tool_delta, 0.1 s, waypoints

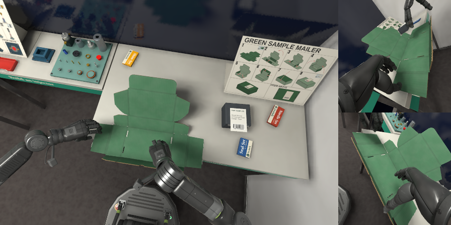R -44 804 80, 4 100 -9, -39 10 91, 96, tips 15 -10 123, 21 103 125, 4 104 125, -13 105 122, -28 103 103. L -345 845 192, 30 94 14, -85 33 -41, 43, tips 15 -19 124, 21 -77 125, 4 -78 125, -12 -78 122, -28 -80 109. Base. Camera 1715, 0 94 34, 100 0 0

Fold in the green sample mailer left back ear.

R508493507499502526500t500500501i500501499m500500500r500500500l500501500 L451486524512500502488t500495499i500505500m500503500r500504500l500503500 B500500500
